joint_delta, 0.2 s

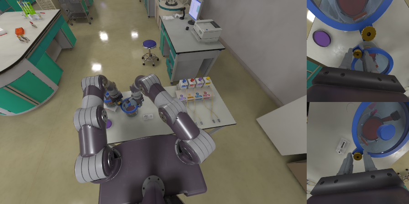R joints -27 74 0 71 0 35 75, 509 38 164, 0 0 -100, 75 66 0, 33. L joints 2 67 10 70 0 33 -154, 550 210 164, 1 0 -100, 48 -88 0, 33. Torso joints 958. Base. Camera 13 -10 969, 52 -9 -85, -16 -99 0

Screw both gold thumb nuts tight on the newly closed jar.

R498495507500495495217505 L499496505499496499793500 B500500500
